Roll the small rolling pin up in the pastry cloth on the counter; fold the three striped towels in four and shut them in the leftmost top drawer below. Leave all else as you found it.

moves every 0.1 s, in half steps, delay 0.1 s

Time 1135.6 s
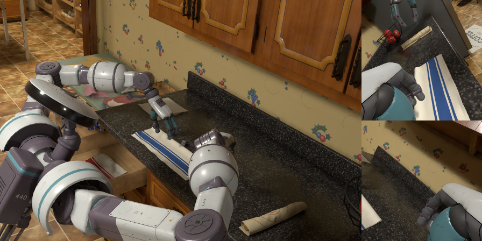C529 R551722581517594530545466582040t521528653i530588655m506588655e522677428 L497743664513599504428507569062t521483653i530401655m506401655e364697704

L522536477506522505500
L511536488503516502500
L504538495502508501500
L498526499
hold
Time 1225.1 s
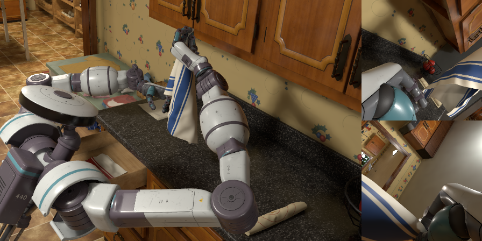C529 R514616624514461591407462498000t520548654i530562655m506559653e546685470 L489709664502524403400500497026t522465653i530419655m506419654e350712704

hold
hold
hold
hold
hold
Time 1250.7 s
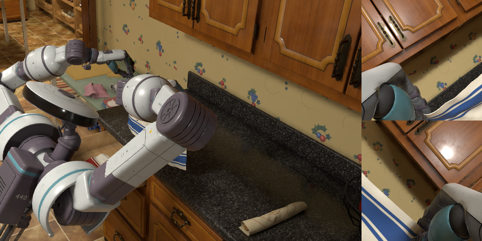C529 R510681606561577519553443563000t520549654i530563655m506560654e509624475 L455681681553582522424557469000t517448653i531439654m505438655e308706688

hold
hold
hold
hold
hold
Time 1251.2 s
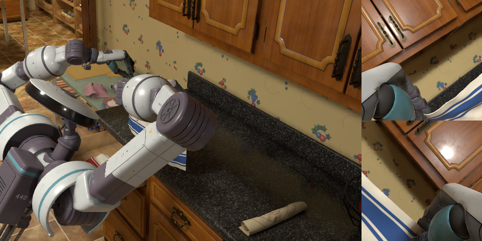C529 R510681606561577519553443563000t520549654i530563655m506560654e509624475 L455681681553582522424557469000t517448653i531439654m505438655e308706688

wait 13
R500502500 L500502500
R502510501 L502510501499500502500
R503520502499500502500 L503520502
R506526505498500503500 L506526505499500504500
R507528508498500503500 L508526506
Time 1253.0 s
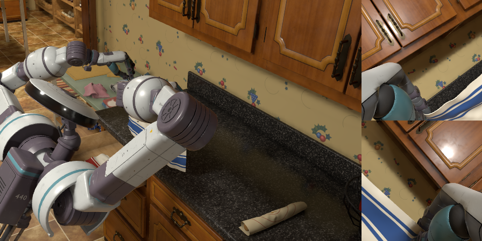C529 R511682606561577519553443563000t520549654i530563655m506560654e510624476 L456683681553582521424557468000t517448653i531439654m505438655e308706688

R510528507498500503500e521514515 L510526507499500504500
R511526508498500503500e533524517 L510526507
R516526509498500503500e541534518 L516526509500500503500
R520526513e535530516 L519526511502498504500
R522526517499498502500e526524515 L522526514
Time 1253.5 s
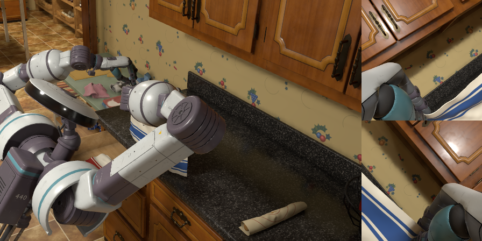C529 R513690608558579517554446564000t520549654i530563655m506560654e516629480 L459690683550584521422554468000t517448653i531439654m505438655e308706688

R524526518500498503500 L524526515503498502500
R526522519500498503500 L526522519503498502500
R527520520 L527520520502498504500
R532518521499500502500 L531518523502498504500
R532516524498500503500 L533516522502498504500
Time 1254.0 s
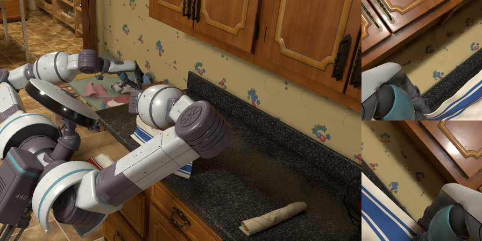C529 R520696613557580517555447565000t520549654i530563655m506560654e521634484 L465696688547585523421552468000t517448653i531439654m505438655e313704690

R534514525499498504500e519520511 L535516523502498504500
R534514525e532534511 L533516522502498504500
R533518522500498503500e539548514 L533518522e529496514
R533522522498500503500e534540515 L532520524500498503500e528500513
R533522522 L532524524
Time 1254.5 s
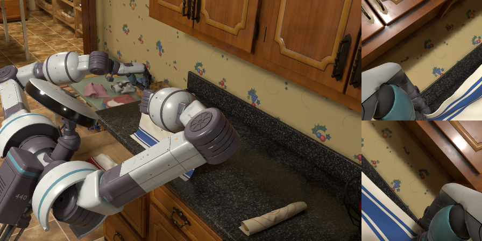C529 R528700619554582517556450566000t520549654i530563655m506560654e527640488 L474701694544587525420550467000t517448653i531439654m505438655e320701694

R531522523499500502500 L529522524502500501500
R529524521 L529524521502500501500
R529526521500498503500 L529524521500498503500
R529526521 L529528519500498503500
R529526519e518524513 L529528519
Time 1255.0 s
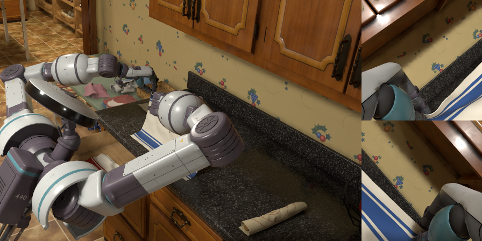C529 R535706624553584516556452567000t520549654i530564655m506560654e532645492 L481706699542587525419548466000t517448653i531439654m505438655e326700696

R526526519499500502500e526538515 L526528519502500501500
R524528518e532550514 L524526518500500503500
R524528518500500503500e524540511 L522526517
R525528516500500503500e516526509 L524526515500500503500
R522526514e510518510 L519526514
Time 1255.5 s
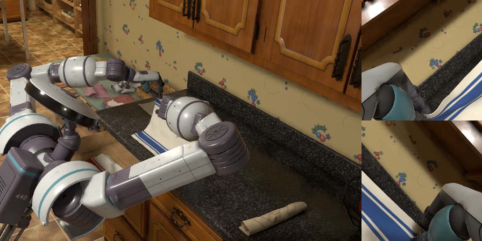C529 R543714630551585515557454568000t520549654i530564655m506560654e537654495 L488714705540588525418546466000t517448653i531439654m505438655e332700698

R518524513499498502500e510518510 L518526516
R518524513e508514509 L518526513499500502500
R516524512e507512510 L517524510
R516524512500500503500 L514522511
R514524511 L512522511500500503500
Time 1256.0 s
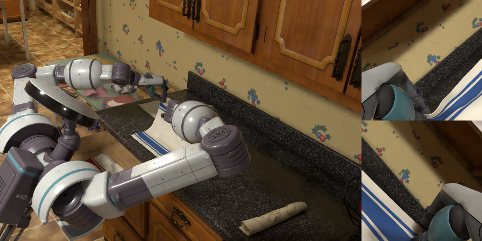C529 R548720633549586515557455569000t520549654i530564655m506560654e540658498 L493720708538589524417545466000t517448652i531439654m505438655e336700700

R513522510499500502500 L513522510
R510518507 L512520507
R506510505 L506512505
hold
hold
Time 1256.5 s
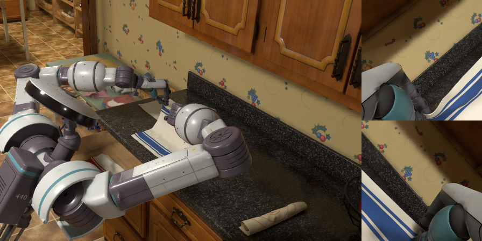C529 R550725635548586514558456569000t520549654i530564655m506560654e541661500 L495725710537590524417544466000t517448652i531439654m505438655e339701701

L500498500
hold
hold
hold
hold
R506512502500498500500 L497510500
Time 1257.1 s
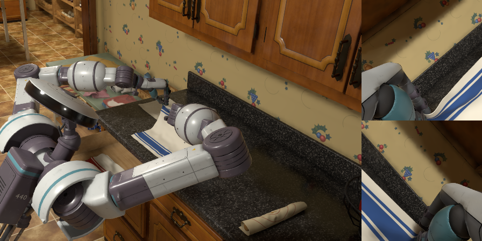C529 R550725635549586514558456569000t520549654i530564655m506560654e541661500 L495725710537590525417544466000t517448652i531439654m505438655e339701701

R510522503500496500500 L498520503500498500500e499516502
R512530504499494502500 L498528503e497514500
R509526502500494500500 L498526503500498500500e497512500
R501520498502494501500 L497518500500498500500e497508500
R492516494 L492516497e496508499
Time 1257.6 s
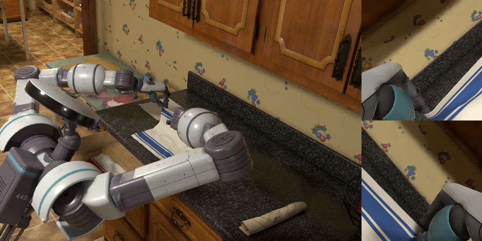C529 R552730636548586516555457571000t520550654i530564655m506560654e542664500 L495729711537590525417544465000t517448652i531439654m505438655e338703701

R484512488 L484512488e485506496
R474512481500498500500 L471510481e473506493
R466508475502498501500 L463510475
R463508470 L460510473
R464512471 L463512473
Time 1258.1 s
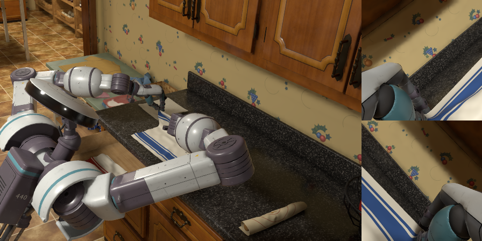C529 R548733633547586518554456572000t520550654i530564655m506560654e543666497 L491732708537590525417544464000t517448652i531439654m505438655e333705699

R466516475 L466514475500500500500
R469520477502500501500 L468518476
R469520477e507514488 L468520476503500500500
R468522476502498501500 L469522477503498500500
R469522477 L469522477
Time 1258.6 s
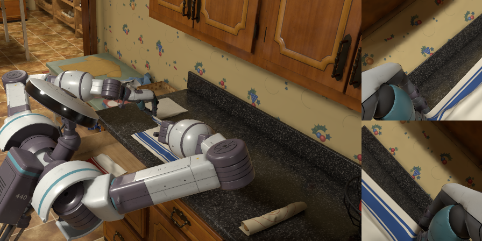C529 R538737625546586519554455571000t520549654i530564655m506560654e544667494 L481737701537589526418545465000t517448652i531439654m505438655e325707696

R471522479502500501500 L471524479
R473524480502500501500 L470524480501500498500
R473526480503498502500 L471526481
R475528479503498502500 L473526480
R477528481503498502500 L476526482
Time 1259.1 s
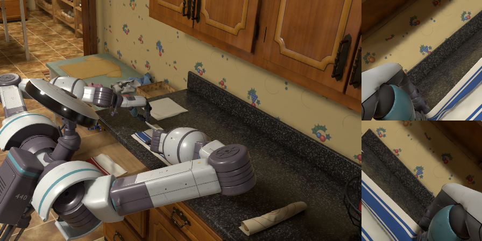C529 R531743620545586522553454571000t520549654i530563655m506560654e545670492 L473743695538588527419546465000t517448652i531439654m505438655e317710693

R479526482 L477526483501500498500
R481524486502498501500 L481526486503500500500
R482526487502498501500 L481526486
R484526488503498502500 L482524487503498500500
R485524486504500501500 L484522488
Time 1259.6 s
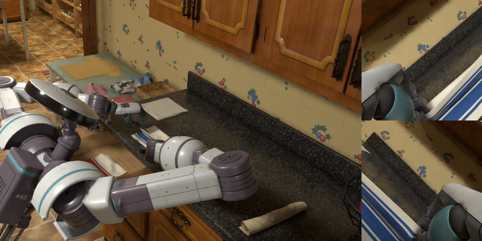C529 R525750616544586525553453571000t520549654i530563655m506560654e546675492 L468749691539588529419547465000t517448652i531439654m505438655e312713690

R485520486507500498500 L486520489504500495500
R487518488510498497500 L484518491505500494500
R490510493
L497504498501500498500
hold
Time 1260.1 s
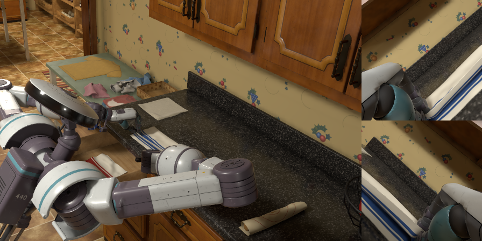C529 R522754613544585530551449569000t520549654i530563655m506560654e548680491 L464754688542585531421551466000t517448652i531439654m505438655e307714688

hold
hold
hold
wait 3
R501498498t505531486i498478490m501493496 L500498500t507472488i497519491m502510494
R501496498t503521493i499486495m500497498 L500496500t506482494i498510496m502506497
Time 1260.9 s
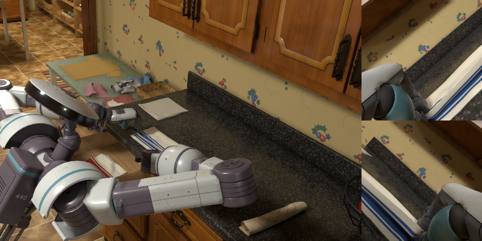C529 R521754613544584530551449569000t520549654i530563655m506560654e548680491 L464754688542585531421551466000t517448652i531439654m505438655e307714688

R503494500t501504498i499500499m500505500 L499494502t504499499i498497499m501497499
R503496500t500495499i498509500m500511500 Lt504507500i499488501m501491499
Rt501492499i499514499m500515500 L500498503t505513501i499484500m500487499
Rt503488499i499518498m500517501 Lt505517501i499481499m500485499
Rt501488500i500514499 Lt501513500i499488499m500489500
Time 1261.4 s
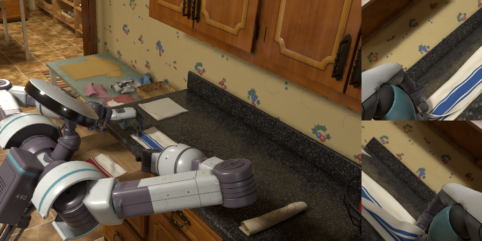C529 R522753613544584530551449569009t521544653i530572654m506573654e548679490 L464753689542585531421551466011t522457653i530426655m506426654e307714687

Rt500493500i500506500 Lt499506500i500495500
Rm500501500 Lt499501500i501501501m500499501
hold
Lt500499500i500501500
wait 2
R507498490499498502500 L492498504500502500500
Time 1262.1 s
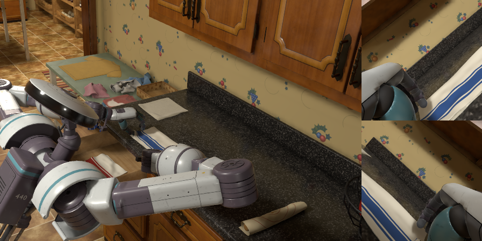C529 R522753613544584530551449569027t521534653i529582654m506581655e548679490 L464753689542585531421551466027t522466653i530419655m506419655e307714688

R516496482499496504500 L484496508497504500500
R520496473500494507500 L478492509497504500500
R521494471498494509500 L478492509498506503500
R524494471498494509500 L479494512498506503500
R524492471498494509500 L479494515496506502500
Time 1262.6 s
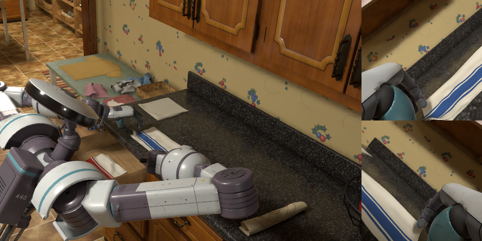C529 R525753608540587531551451571027t521534653i529582654m506581655e546680478 L460752690542586529420550468027t522465653i530419655m506419655e302715684

R524492471499492512500e481516419 L480492513496506502500
R525488469499492512500e478518419 L483488510498508503500
R525488469500492510500 L488488506498508503500
R525486469498494509500 L495488504496510505500t500501500i500499500m500499500
R526486472497496508500 L499488504496510505500
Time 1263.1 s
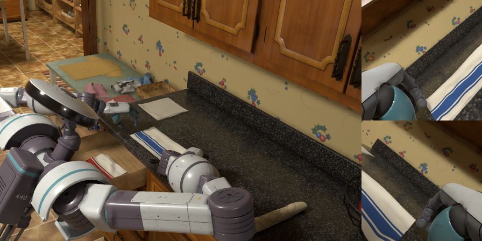C529 R531751601531590532551456574027t521534653i529582654m506581655e541683458 L456750693542587525417548471027t522465653i530419655m506419655e296717680

R527484473496496505500 L502484504498512503500t500502500i500498500m500498500
R527480473498496503500 L500484503499512504500i500499500
R527476473498496503500 L502482501498512506500i500499500
R528474476496496505500 L503482502498512506500t500501500i500499500m500499500
R529472477496496505500 L505482504499512504500t500501500i500498500m500498500
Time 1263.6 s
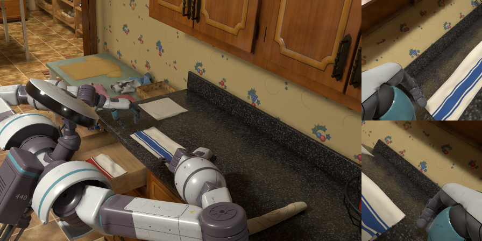C529 R538746594525592531549461578027t521534653i529582654m506581655e535684445 L456746693540590518412544480030t521467653i530417655m506417655e296716680

R530468480498496503500 L505482504499512504500t500502500
R529468481498498503500 L505480504498512503500
R528466483498498503500 L506480502496512505500t500502500i500499500m500499500
R529464484498496503500 L509480504498510506500i500499500m500499500
R528462486498496503500 L510480503499510504500i500499500m500499500
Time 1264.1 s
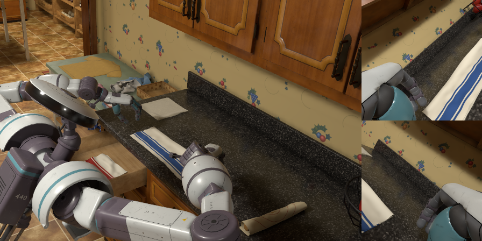C529 R545738588521593529548464580027t521534653i529582654m506581655e530684436 L457741694538591513409540489034t521469653i530415655m506415655e299715682

R527464487496498505500 L512480504499510504500t500501500i500499500m500499500
R524464491498498503500 L510480503498510503500t500502500i500499500m500499500
R523464492498496503500 L512480504498510503500i500499500m500499500
R522466494e496500495 L512482504499510504500i500499500m500499500
R522468494498498503500e498500496 L514482505500508503500t500501500i500498500m500498500
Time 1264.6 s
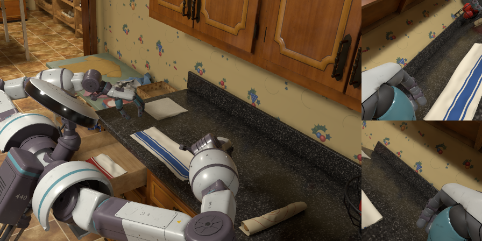C529 R551729585517594528547467582027t521534653i529582654m506581655e527682433 L460736694536593508407536497038t521471653i530413655m506413655e304713685

R518472496e499494502 L514484505499508502500
R515472496499498502500e496488499 L510486503499506502500i500499500
R508482499e497492500 L506490502499504502500
hold
hold
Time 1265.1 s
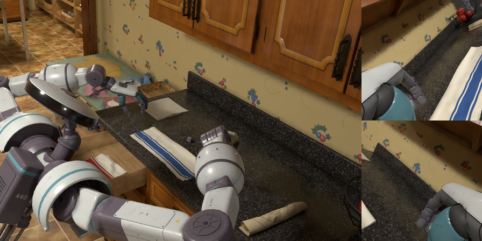C529 R556722584515595527546469583027t521534653i529582654m506581655e526680433 L462732695535594506406535503040t521472653i530412655m506411655e308711688

hold
L510500493500506503500t500502500i500498500m500499500
L519500484502512504500i500499500
L527502480504516505500t500504500i500497500m500497500
L528504479504518508500t501502500i500499500m500499500
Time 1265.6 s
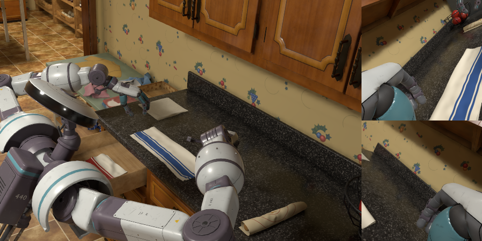C529 R556722584515595527546469583027t521534653i529582654m506581655e526680433 L465732693533594505406533508043t521473653i530410655m506410655e311710690

Re500500500 L531504475504520508500t501504500i500496500m500496500e545494523
L533504472504520508500t500501500i500499500m500499500
L534506471504522508500t500504500i500496500m500496500
L537504467504524508500t500501500i500499500m500499500
L538508466504524508500t500504500i500496500m500496500
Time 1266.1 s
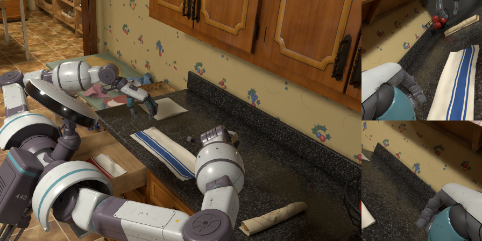C529 R556722584515595527546469583027t521534653i529582654m506581655e526680433 L473733686527596503407525527051t521477653i530406655m506406655e322708695

L541510465504526508500t500501500i500499500m500499499
L542510464503526510500t500504500i500496500m500496499
L543512462503526510500t500501500i500499500m500499500
R500500500 L541512461506526509500t500504500i500496500m500496500e575494520
L541514461506526509500t500507500i500494500m500494500
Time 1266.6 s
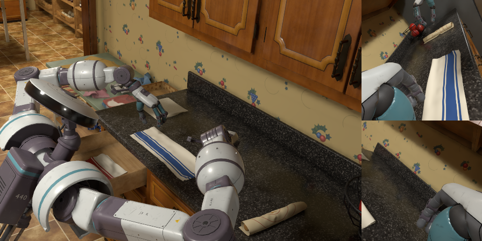C529 R556722584515595527546469583027t521534653i529582654m506581655e526680433 L483736677520598501414517549057t521480653i530403655m505403654e339704701

L544516458507526508500t500510500i500491500m500491500
L547520457507526508500
L545524456508526506500t500504500
L543528459508524506500
L537528463506522505500
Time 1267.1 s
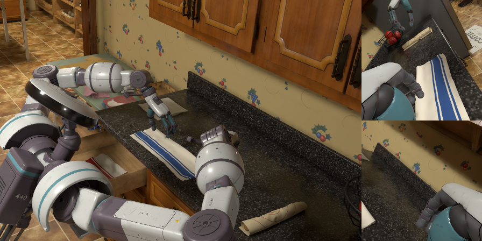C529 R556722584515595527546469583027t521534653i529582654m506581655e526680433 L494741666513599504427507568076t521490653i530394655m505394654e359702704

L532530467506522505500e560504502
L525532473506518505500e550514502
L518534479505514504500e539514501
L511538486502508501500
L507536490500504500500
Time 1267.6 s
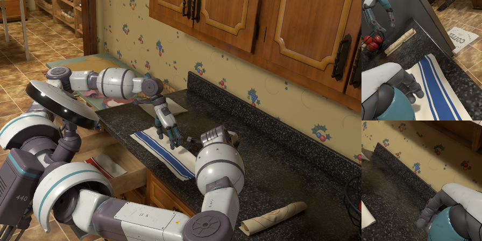C529 R556722584515595527546469583027t521534653i529582654m506581655e526681433 L500749659510599507438501579077t521490653i530394655m505394654e373703705

L501526496
hold
hold
L500502500
L500508500
L502514501497500500500
